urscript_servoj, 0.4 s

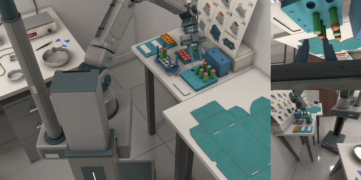R joints 24 54 -27 84 -15 70 -51, 361 -427 903, -66 -16 -74, 24 -97 0, 28. Torso joints 524. Base. Camera -835 -232 1899, 71 6 -70, 2 -100 -6
servoj([0.4253, 0.9394, -0.4656, 1.4616, -0.2638, 1.2223, -0.8942])
rq_move(189)
set_torso([0.524])
set_base([0.000, 0.000, 0.0000])

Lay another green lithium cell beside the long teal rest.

servoj([0.4159, 0.9877, -0.4744, 1.4486, -0.2930, 1.2106, -0.8821])
set_base([0.000, 0.000, 0.0003])
